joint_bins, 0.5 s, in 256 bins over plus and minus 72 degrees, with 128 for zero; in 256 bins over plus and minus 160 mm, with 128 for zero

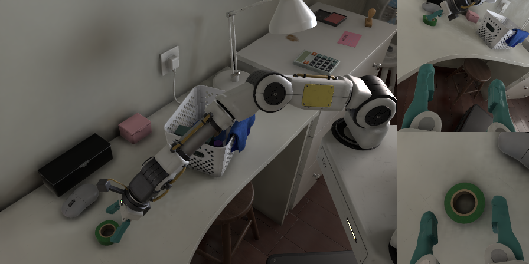R joints -1 71 27 57 125 -21 33, 704 -10 793, 62 16 -77, 25 -97 0, 72. L joints 53 41 11 113 -117 -78 -141, 418 264 890, 41 -87 -27, -87 -47 17, 72. Torso joints 571. Camera 514 505 1572, -3 -73 -68, -100 5 0

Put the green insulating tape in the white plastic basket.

126 140 133 110 129 123 119 98 128 128 128 128 128 128 128 255 128
